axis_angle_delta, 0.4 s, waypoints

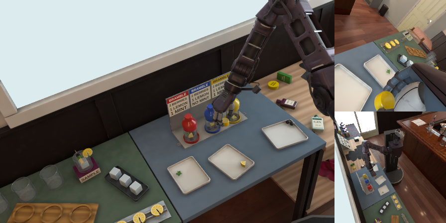R 303 -401 157, 1 0 -100, 94 33 0, 25, tips 12 19 104, 20 57 105, 5 57 105, -8 35 47, -18 35 43. Base. Camera 628 408 966, -11 -76 -64, -95 27 -14

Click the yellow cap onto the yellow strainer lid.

position: -7.9 -12.1 1.2; rotation: 0.14 0.18 0.97 1.4; gripper: 1.1; thumb: 0.1 1.5 -0.4; index: -0.1 -0.7 -0.2; middle: 0.0 -0.7 -0.2; ring: 0.0 -0.1 0.1; little: 0.0 0.0 0.0
base: 0.0 0.0 0.0
